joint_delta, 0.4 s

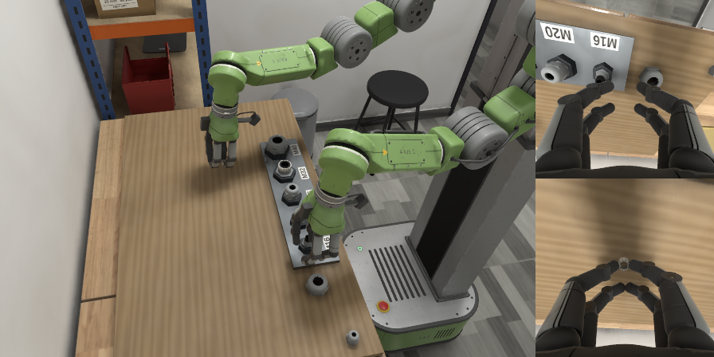R joints -17 40 18 40 144 108 64, 673 -18 63, 16 3 -99, -15 99 0, 12, tips 18 -15 147, 18 13 147, -18 8 144, -18 -7 144. L joints 13 -20 75 54 44 -123 -53, 520 296 86, 18 2 -98, -14 99 0, 30, tips 19 23 146, 18 -23 146, -18 -23 147, -18 23 147. Torso joints 777. Base. Camera 709 789 832, -14 -68 -72, -98 19 1

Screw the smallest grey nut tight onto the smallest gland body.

R434470540528462559500488t500506498i500491497m500499500r500500499 L547532533408460491804501t500500500i500499500m500500500r500500500 B500500500
